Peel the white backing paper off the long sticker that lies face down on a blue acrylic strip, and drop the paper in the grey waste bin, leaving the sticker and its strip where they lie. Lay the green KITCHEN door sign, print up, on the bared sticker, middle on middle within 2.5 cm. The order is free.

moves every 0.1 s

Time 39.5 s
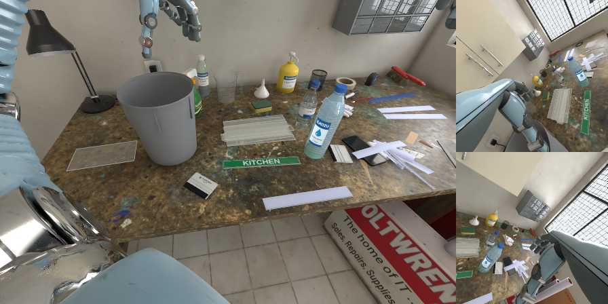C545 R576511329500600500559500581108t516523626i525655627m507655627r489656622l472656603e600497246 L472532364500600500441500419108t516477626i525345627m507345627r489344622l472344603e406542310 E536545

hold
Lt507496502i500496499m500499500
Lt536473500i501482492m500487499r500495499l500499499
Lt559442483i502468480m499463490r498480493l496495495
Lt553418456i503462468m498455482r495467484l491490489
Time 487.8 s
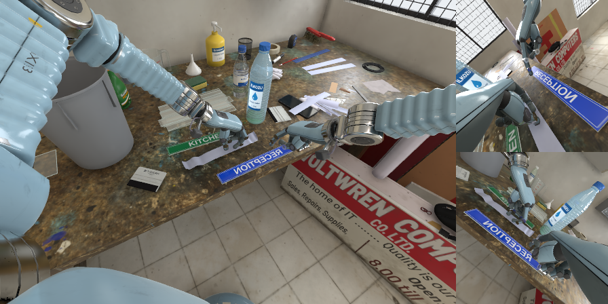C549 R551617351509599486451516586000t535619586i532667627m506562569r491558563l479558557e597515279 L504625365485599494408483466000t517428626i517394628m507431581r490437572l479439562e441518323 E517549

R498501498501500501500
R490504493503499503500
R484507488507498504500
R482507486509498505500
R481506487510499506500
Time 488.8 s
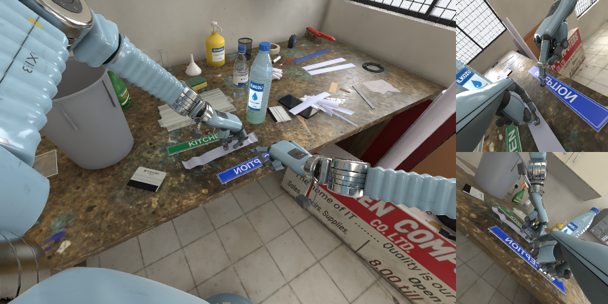C549 R532623340493599512446486583000t535619586i532667627m506562569r491558563l479558557e612556261 L504624365485599493408483466000t517428626i517394628m507431581r490437572l479439562e441518323 E517549

R473506484504500503500
R472505486503500502500e490526496
R471505488504500502500e488526497
R470506492504500503500
R470506498504500503500
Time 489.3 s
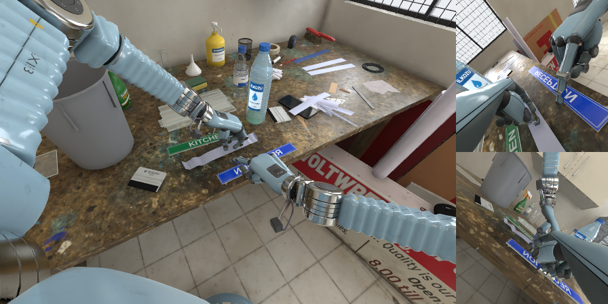C549 R517626334488597519448477582000t535619586i532667627m506562569r491558563l479558557e607572258 L504625366485599494408483466000t517428626i517394628m507431581r490437572l479439562e441518323 E517549

R473504509
R476504516
R482504518
R487505516
R492505512
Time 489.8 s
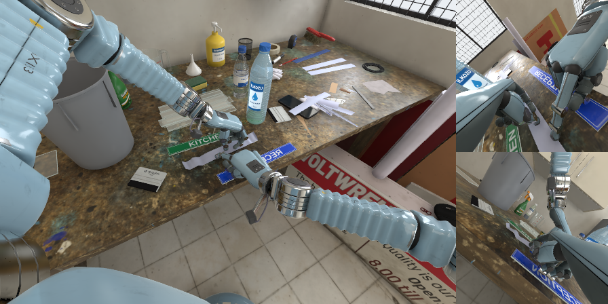C549 R505629341487597521448475582000t535619586i532667627m506562569r491558563l479558557e596579265 L504625365485599494408483466000t517428626i517394628m507431581r490437572l479439562e441518323 E517549

R495505508
R498503504
R500500501
hold
hold
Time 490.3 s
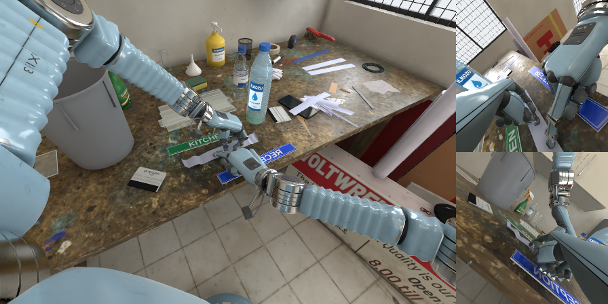C549 R504630344487597521448475582000t535619586i532667627m506562569r491558563l479558557e594579266 L504625366485599494408483466000t517428626i517394628m507431581r490437572l479439562e441518323 E517549

hold
R500501500
hold
R500501500
R500502500
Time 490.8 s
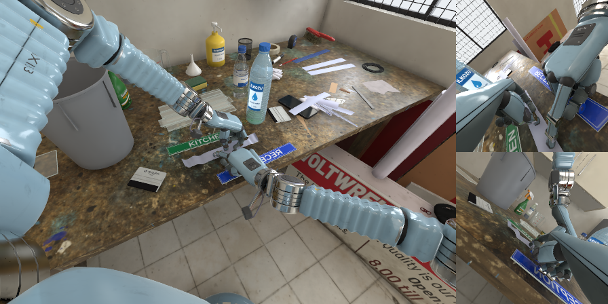C549 R504631344487597521448475582000t535619586i532667627m506562569r491558563l479558557e594580266 L504625365485599494408483466000t517428626i517394628m507431581r490437572l479439562e441518323 E517549

R500502499
R500501499
hold
R500500500
hold
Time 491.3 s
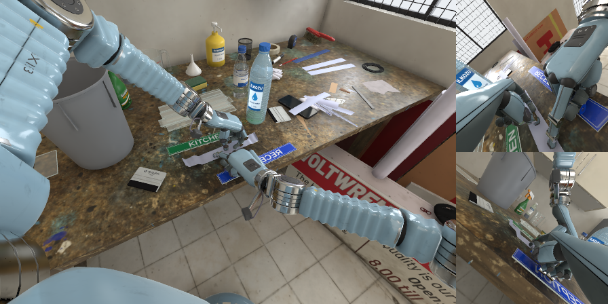C549 R504631344487597521448475582000t535619586i532667627m506562569r491558563l479558557e594580266 L504625365485599494408483466000t517428626i517394628m507431581r490437572l479439562e441518323 E517549

hold
L502498500
L503496501501500499500
L504496502
L504496502500500499500
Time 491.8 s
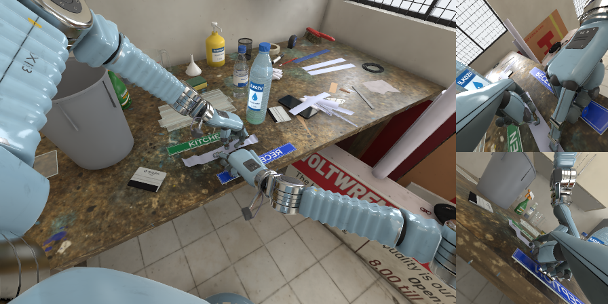C549 R504631344487597521448475582000t535619586i532667627m506562569r491558563l479558557e594580266 L504624366485599494407484465000t517428626i517394628m507431581r490437572l479439562e441518323 E517549

L504495502500500498500
L504496502501500498500
L506495503501500498500
L508493504501500497500
L510492505501500497500
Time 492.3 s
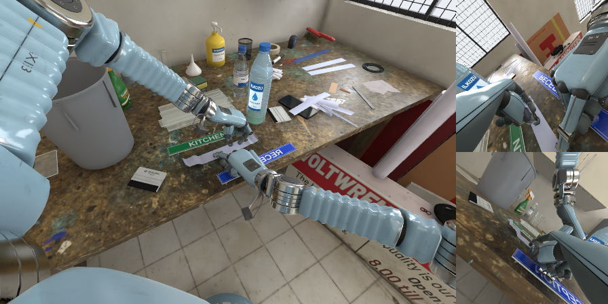C549 R504631344487597521448475582000t535619586i532667627m506562569r491558563l479558557e594580266 L508621368489599495407488465000t517428626i517394628m507431581r490437572l479439562e441518323 E517549

L510492506501500497500
L510492505501500497500
L509494504501500498500
L506496503501500498500
hold
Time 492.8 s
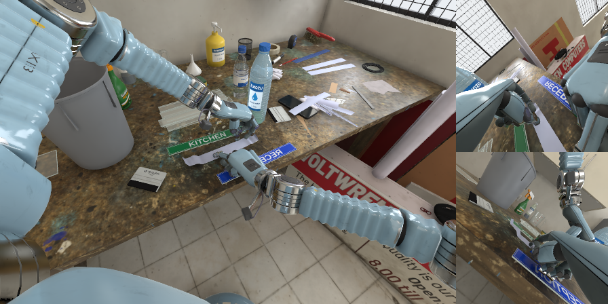C549 R504631344487597521448475582000t535619586i532667627m506562569r491558563l479558557e594580266 L513618371494600497406493465000t517428626i517394628m507431581r490437572l479439562e441519324 E517549

hold
hold
hold
hold
hold
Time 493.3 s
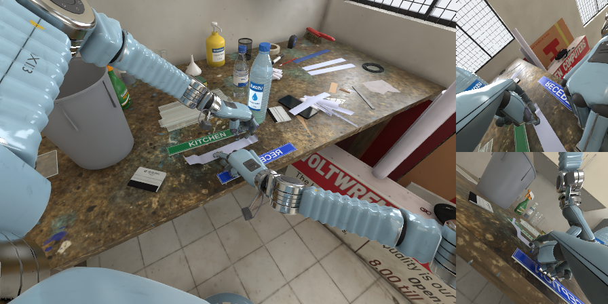C549 R504631344487597521448475582000t535619586i532667627m506562569r491558563l479558557e594580266 L513618371494600497406494465000t517428626i517394628m507431581r490437572l479439562e441519324 E517549

hold
hold
hold
hold
hold
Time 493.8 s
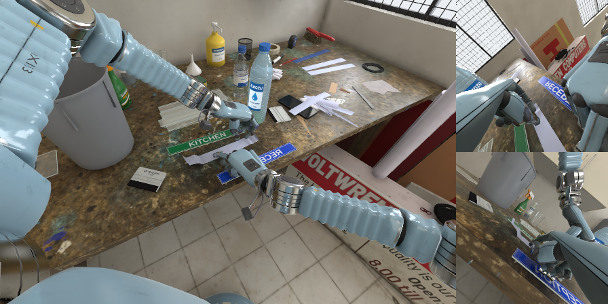C549 R504631344487597521448475582000t535619586i532667627m506562569r491558563l479558557e594580266 L513618371494600497406494465000t517428626i517394628m507431581r490437572l479439562e441519324 E517549

hold
hold
L506502503501497499500
L513505507501494498500
L516506509501494498500
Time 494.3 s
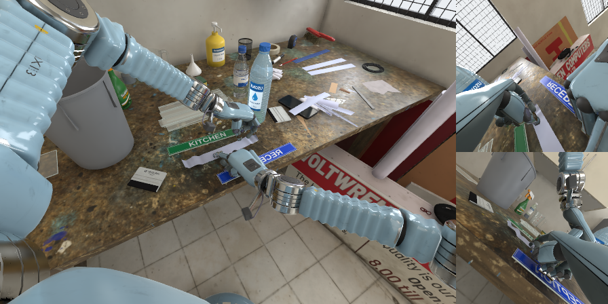C549 R504631344487597521448475582000t535619586i532667627m506562569r491558563l479558557e594580266 L516619372496600498408495461000t517428626i517394628m507431581r490437572l479439562e442521324 E517549

L516505509502494497500
L515505509502494497500
L514506507501494497500
L510505505501496497500
L505505503502499498500
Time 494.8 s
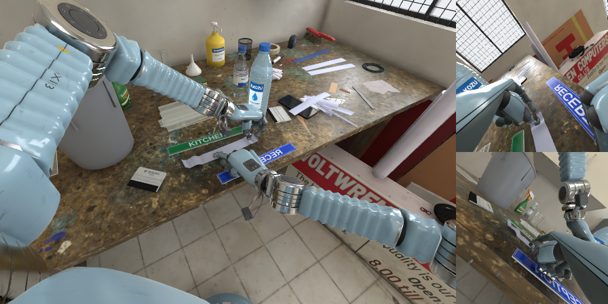C549 R504631344487597521448475582000t535619586i532667627m506562569r491558563l479558557e594580266 L524622377501600499412500452000t517428626i517394628m507431581r490437572l479439562e444529326 E517549

L503505501502500498500
L503506501501500498500
L503505501501500498500
L503505501501500498500
hold
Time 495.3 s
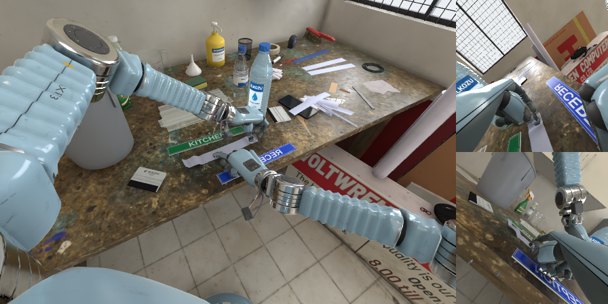C549 R504631344487597521448475582000t535619586i532667627m506562569r491558563l479558557e594580266 L525625377504600502412504452000t517428626i517394628m507431581r490437572l479439562e443536325 E517549

hold
hold
hold
L500501499
L500502499
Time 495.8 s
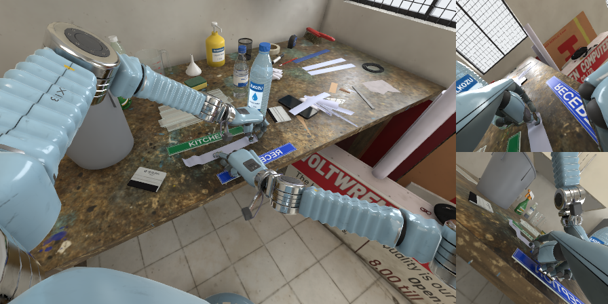C549 R504631344487597521448475582000t535619586i532667627m506562569r491558563l479558557e594580266 L526625378504600502412505452000t517428626i517394628m507431581r490437572l479439562e443536325 E517549

L500502500
L500502500
hold
L500501500
L500502500
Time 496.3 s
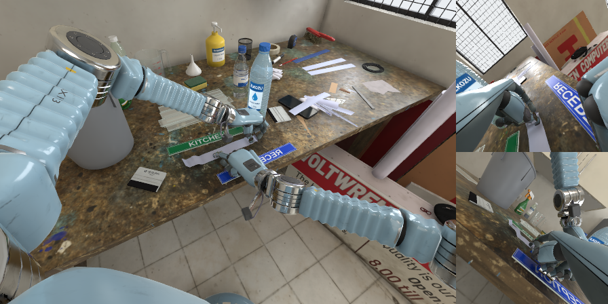C549 R504631344487597521448475582000t535619586i532667627m506562569r491558563l479558557e594580266 L526626378504600502412505452000t517428626i517394628m507431581r490437572l479439562e443537325 E517549

hold
hold
hold
R500500500
hold
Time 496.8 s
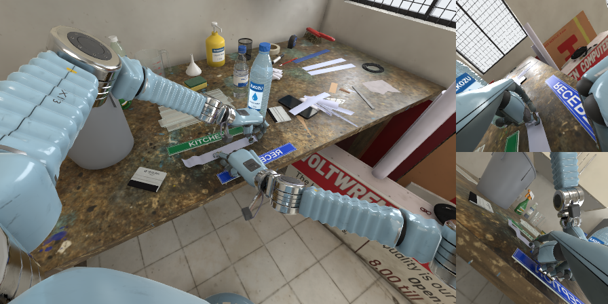C549 R504631344487597521448475582000t535619586i532667627m506562569r491558563l479558557e594580266 L526627378504600502412505452000t517428626i517394628m507431581r490437572l479439562e443537325 E517549

Lt499500500
hold
Lt498501500i499501500
R494499494e499500501 Li499501499
R487497487e497503500
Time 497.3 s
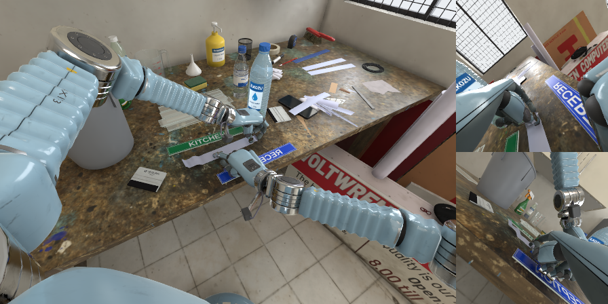C549 R504631343487597521448475582000t535619586i532667627m506562569r491558563l479558557e594580266 L526627378504600502412505452000t516428626i516394628m507431581r490437572l479439562e443537326 E517549

R484497482e496507497 Lt499501500i500501500
R486498480e496509494 Lt499502500
R493498479e501507491
R500496478e507504489 Lt499502501
R508494480e513499488
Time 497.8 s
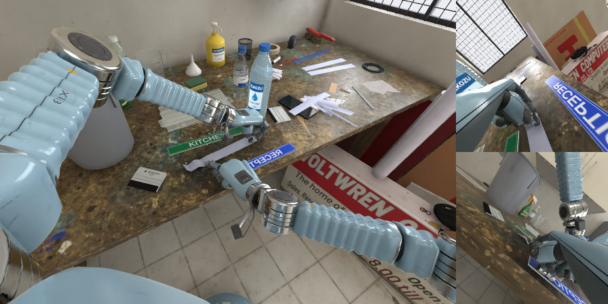C549 R498630332487597522448475582000t535619586i532667627m506562569r491558563l479558557e594584262 L526627378504600502412505452000t516429626i516394627m507431581r490437572l479439562e443537325 E517549

R514493484e517495487
R519493489e519491487
R521493492e519488489
R515495496 Lt500502501
hold
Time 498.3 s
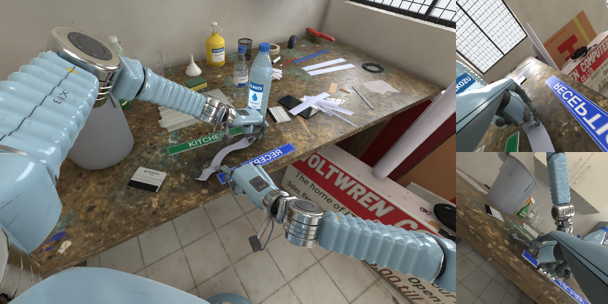C549 R507626326487597522448475582000t535619586i532667627m506562569r491558563l479558557e602580256 L526627378504600502412505452000t515429627i516394627m507431581r490437572l479439562e443537326 E517549

hold
hold
Lt500502500
R499501501 L500503499500500501500
R493502504 L501503499498500503500
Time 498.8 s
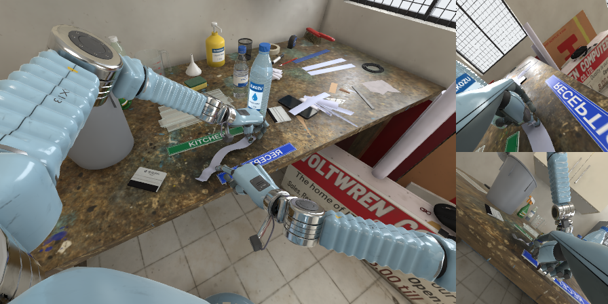C549 R507627327487597521448475582000t535619586i532667627m506562569r491558563l479558557e602580257 L526627378503600501412504452001t516430627i516394627m507431581r490437572l479439562e443537326 E517549

R488503507 L501502499497500506500
R487504509 L502502499496500507500
R487503509 L501501500497500506500
R487503509
R487503510 L499501500t500498499
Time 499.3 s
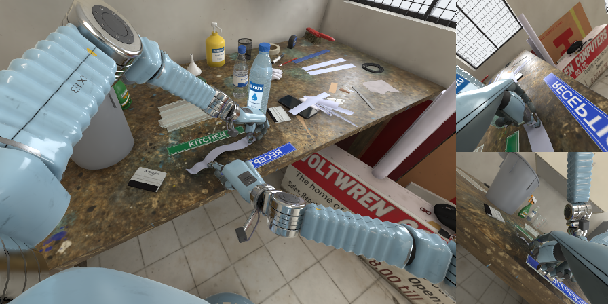C549 R499629331487597521448475582000t535619586i532667627m506562569r491558563l479558557e595583261 L526627378495600497412494452003t516432628i516394627m507431581r490437572l479439562e453529327 E517549

R488503511 Lt500497499
R490503511 Lt500497499
R492503510
R493503508e493500507
R495503505e495500505
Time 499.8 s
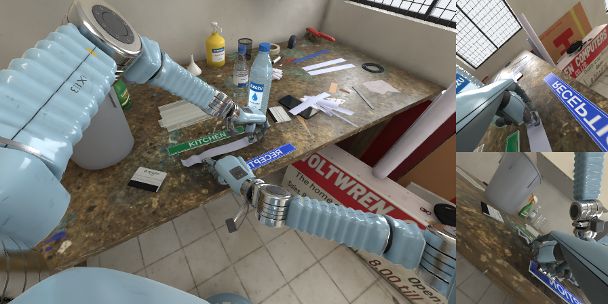C549 R495630336487597521448475582000t535619586i532667627m506562569r491558563l479558557e590584266 L526627378495600497412494452000t516429627i516394627m507431581r490437572l479439562e453529327 E517549

R497502503e497501502
Re499501501
R500500501 Lt500499500
hold
hold
